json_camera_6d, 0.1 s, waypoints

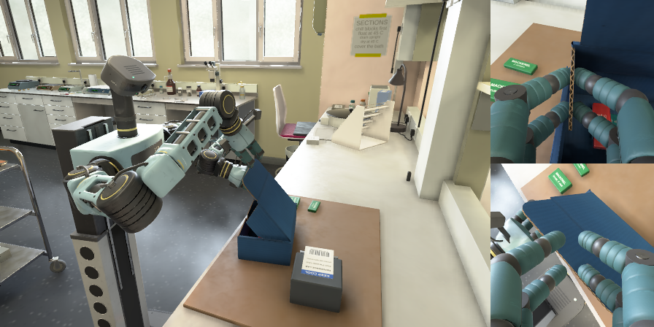R 19 -17 892, 39 57 72, 57 46 -68, 11, tips 19 -14 131, 19 13 131, -19 13 131, -19 -13 132. L 73 79 1054, 92 38 -1, -14 31 -94, 0, tips 19 6 130, 19 -6 131, -19 -7 130, -19 5 130. Base. Camera 608, -1 -93 -36
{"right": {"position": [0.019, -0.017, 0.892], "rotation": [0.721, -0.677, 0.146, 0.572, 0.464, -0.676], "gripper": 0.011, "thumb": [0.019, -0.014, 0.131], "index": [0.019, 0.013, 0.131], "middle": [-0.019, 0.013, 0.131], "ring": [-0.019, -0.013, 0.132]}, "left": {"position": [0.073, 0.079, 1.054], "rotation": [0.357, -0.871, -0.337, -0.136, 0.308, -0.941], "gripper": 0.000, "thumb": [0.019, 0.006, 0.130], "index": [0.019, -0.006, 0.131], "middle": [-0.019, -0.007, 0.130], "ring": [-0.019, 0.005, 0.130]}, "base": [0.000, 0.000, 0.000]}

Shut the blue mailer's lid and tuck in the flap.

{"right": {"position": [0.029, -0.009, 0.928], "rotation": [0.682, -0.714, 0.156, 0.618, 0.450, -0.645], "gripper": 0.001, "thumb": [0.019, -0.008, 0.131], "index": [0.019, 0.009, 0.131], "middle": [-0.019, 0.008, 0.131], "ring": [-0.019, -0.008, 0.131]}, "left": {"position": [0.073, 0.080, 1.054], "rotation": [0.355, -0.873, -0.334, -0.135, 0.306, -0.942], "gripper": 0.000, "thumb": [0.019, -0.013, 0.119], "index": [0.019, 0.022, 0.112], "middle": [-0.019, 0.023, 0.109], "ring": [-0.019, -0.021, 0.113]}, "base": [0.000, 0.000, 0.000]}
